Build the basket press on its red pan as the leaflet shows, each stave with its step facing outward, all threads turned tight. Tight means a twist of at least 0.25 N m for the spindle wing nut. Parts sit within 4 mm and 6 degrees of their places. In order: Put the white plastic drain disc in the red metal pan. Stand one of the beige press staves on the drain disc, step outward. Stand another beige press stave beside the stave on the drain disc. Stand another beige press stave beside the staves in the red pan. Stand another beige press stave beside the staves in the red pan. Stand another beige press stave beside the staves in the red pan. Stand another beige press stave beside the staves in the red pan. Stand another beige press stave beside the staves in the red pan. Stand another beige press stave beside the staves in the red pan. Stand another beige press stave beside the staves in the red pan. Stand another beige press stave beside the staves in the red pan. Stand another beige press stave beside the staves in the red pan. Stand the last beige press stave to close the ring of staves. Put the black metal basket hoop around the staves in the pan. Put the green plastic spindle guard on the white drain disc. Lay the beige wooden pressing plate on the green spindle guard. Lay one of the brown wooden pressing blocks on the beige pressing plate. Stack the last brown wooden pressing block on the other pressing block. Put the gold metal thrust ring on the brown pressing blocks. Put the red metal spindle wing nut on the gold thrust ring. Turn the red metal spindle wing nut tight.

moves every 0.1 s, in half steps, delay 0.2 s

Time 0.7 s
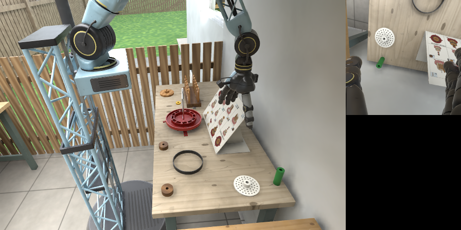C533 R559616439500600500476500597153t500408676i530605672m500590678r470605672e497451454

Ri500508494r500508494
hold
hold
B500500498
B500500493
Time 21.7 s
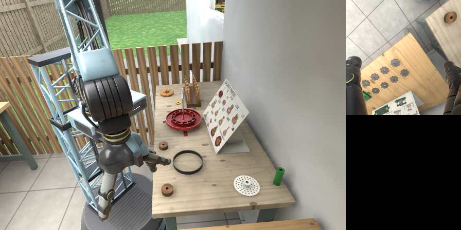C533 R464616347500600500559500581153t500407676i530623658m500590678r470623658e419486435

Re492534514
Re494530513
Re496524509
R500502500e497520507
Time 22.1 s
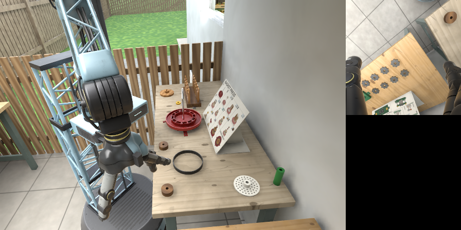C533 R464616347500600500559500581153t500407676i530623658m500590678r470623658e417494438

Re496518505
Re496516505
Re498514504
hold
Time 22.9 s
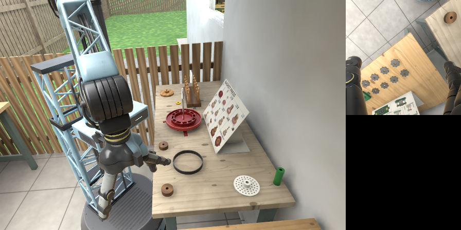C533 R464616347500600500559500581153t500407676i530623658m500590678r470623658e416501441

hold
R511508507499500498500t500501500m500499500
R522516517t500505500m500495500
R535524525498500497500t500508500m500492500
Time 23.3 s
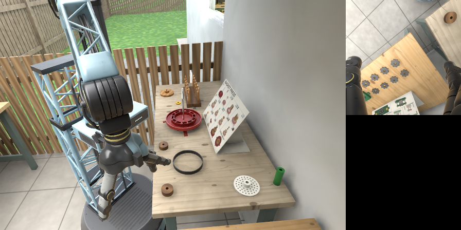C533 R464616347500600500559500580153t500407676i530623658m500590678r470623658e416501441

R547532534496500493500t500510500m500490500
R556538541495500492500t500511499m500490499
R562542546495500492500t500509499m500490499
R565544547495500492500t500508500m500490500
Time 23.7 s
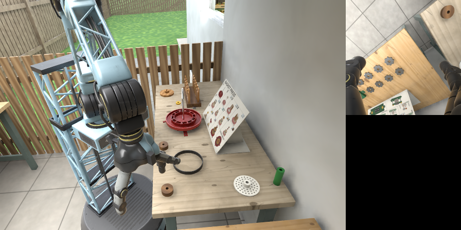C533 R473622353504600498559500580140t500417676i530623658m500580679r470623658e417501443

R565544547495500492500t500506500m500489500
R563544548496498490500t500506500m500489500
R563544548495498489500t500507500m500488500
R564544545494500490500t500508500m500489500
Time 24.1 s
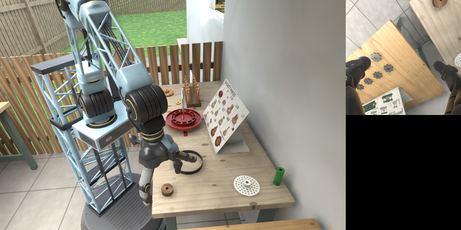C533 R488633365510599494559499581116t500427676i530623658m500566678r470623658e421501444

R565542547495500492500t500508500m500488500
R564542545495500492500t500508500m500488500
R562544546494500490500t500509500m500488500
R563544548495498489500t500509499m500488500
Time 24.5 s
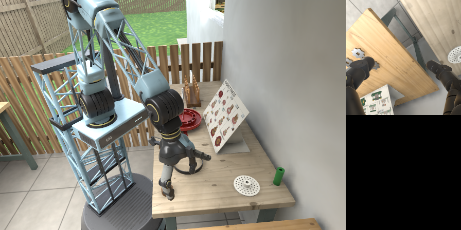C533 R502643374516598490560499580094t500435676i530623658m500552678r470623658e427502444

R563544548496498490500t500510499m500495500
R564544545495500492500t500509500m500495500
R565542547494500490500t500509500m500497500
R563544548494500490500t500510500
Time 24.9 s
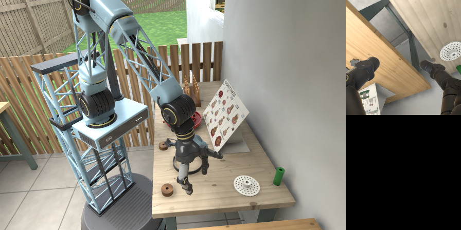C533 R514651383521597487559498581076t500443676i530623658m500543678r470623658e432504443

R562544546495500492500t500511500
R564544545495498492500t500504500i500500499m500491499r500500499
R565542547495500489500i500501499m500499500r500501499
R562544546495500489500t500502500m500501500
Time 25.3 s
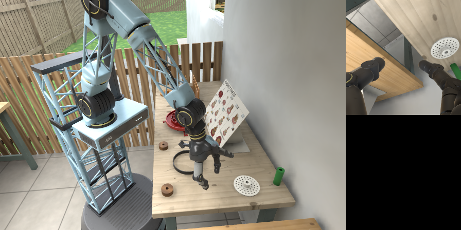C533 R530662394528594482559498581061t500455676i530623659m500539678r470623659e446509445

R565544547495500492500t500504500
R565544544495500492500i500504496r500504496
R565544547494500490500
R561544545494500490500
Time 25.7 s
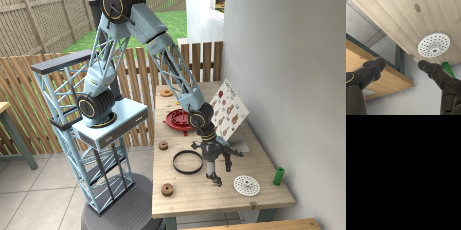C533 R545671404534592479559496581059t500457676i530622659m500539678r470622659e460515451

R561542545495500492500i500504496r500504496
R556538541495500492500
R547532534493500493500
R536524527
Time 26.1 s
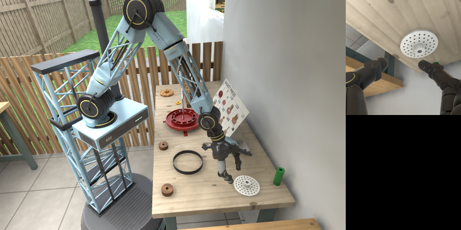C533 R556679413539589476559495581058t500458676i530621660m500539678r470621660e471521458

R527520521498498497500
R516514511498498497500
R509508506498500497500
R506502506
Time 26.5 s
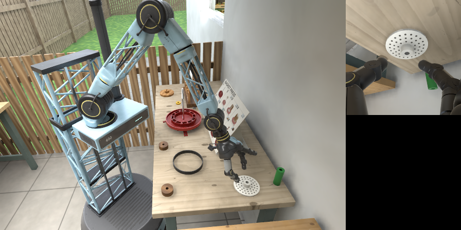C533 R564685418542587474559496581058t500458676i530621660m500539678r470621660e480527466

hold
hold
hold
R507512496t500502500i500503497m500499500r500503497
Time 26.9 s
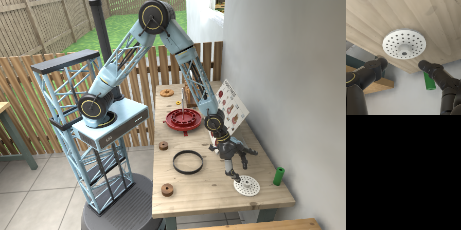C533 R565685419543586474559496581058t500458676i530621660m500539678r470621660e482528469

R514528492t500505500m500495500
R525546487
R529554486t500505500m500495500
R524546490t500505500m500495500
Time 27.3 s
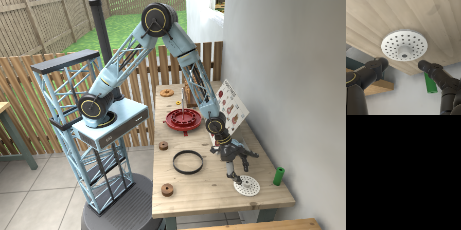C533 R568691417543586474559496581052t500461676i530621661m500536678r470621661e486533467

R516530492t500505500m500495500
R508512497t500505500m500495500
Rt500505500m500495500
Rt500505500m500495500
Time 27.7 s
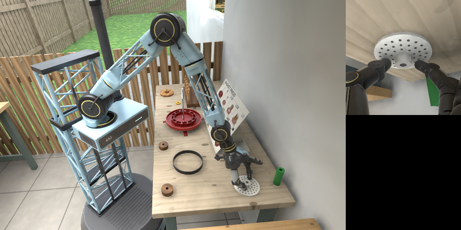C533 R572698415542587474559496581043t500465676i530620661m500531678r470620661e491539465

Rt500505500m500496500
Rt500505500m500496500
Rt500505500m500496500
Rt500505500m500496500
